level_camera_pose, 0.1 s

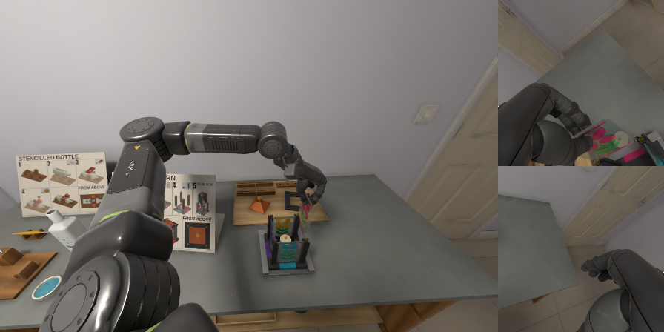R 376 108 113, 0 100 0, 70 0 72, 96, tips 15 -12 123, 21 106 124, 4 106 125, -13 107 122, -28 104 102. L 164 356 354, 3 100 -2, -100 3 -7, 0, tips 15 -41 124, 24 -54 126, 6 -54 125, -10 -42 56, -22 -42 51. Base. Head 44 31. Camera 630, -1 54 84, 100 3 0
R594527278500600500570500572096t500500500i500500500m500500500r500500500l500500500 L541589339503600498400503493000t500500500i500500500m500500500r500500500l500500500 B500500500 E500500

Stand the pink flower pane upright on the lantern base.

L541590339503600498400503493000t501487496i498507498m500505497
